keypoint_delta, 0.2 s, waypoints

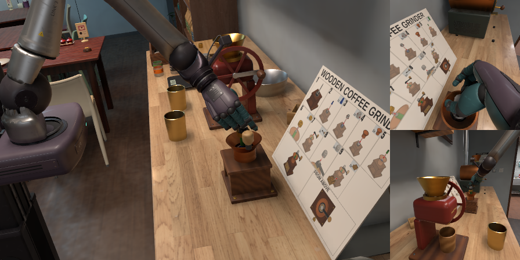R 83 449 859, 58 81 9, 15 0 -99, 20, tips 15 22 125, 15 70 125, 6 44 74, -10 40 66, -22 39 59. Base. Camera 1555, -6 47 88, 99 12 0

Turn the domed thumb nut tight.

R491500528501499496500499505t501503500i500500500m500500500r500500500l500500500 B500500500
